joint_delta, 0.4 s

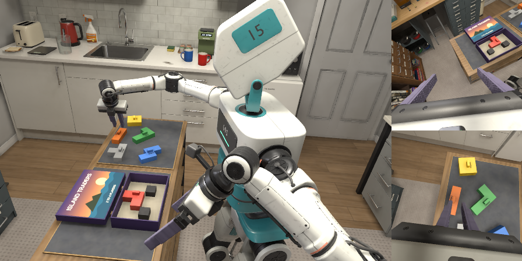R joints 90 52 -90 65 -111 101 116, 526 -524 106, -11 -39 -92, -97 26 0, 28. L joints 57 93 -17 131 -74 83 8, 386 313 301, 54 -24 -81, -55 -83 -13, 128. Torso joints 377. Base. Camera 441 796 854, -20 -83 -51, -98 20 5

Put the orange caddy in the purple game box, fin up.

R458467487406478458512500 B500500500
